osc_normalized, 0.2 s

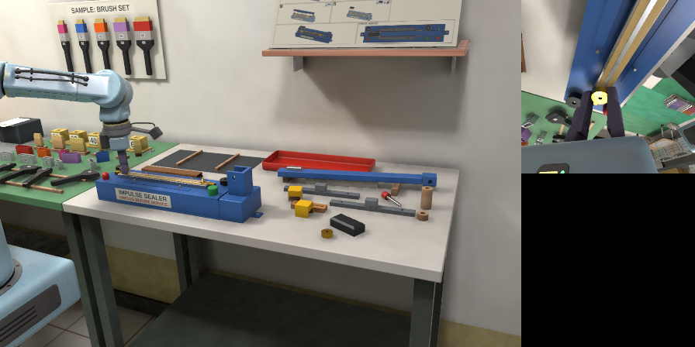R 543 93 79, 1 0 -100, -78 -62 0, 21. Base. Camera -286 -693 454, 84 41 -35, 42 -90 -5

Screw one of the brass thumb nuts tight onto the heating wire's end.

[-0.015, 0.013, 0.000, 0.003, 0.000, -0.346, 0.64, 0.000, 0.000, 0.000]
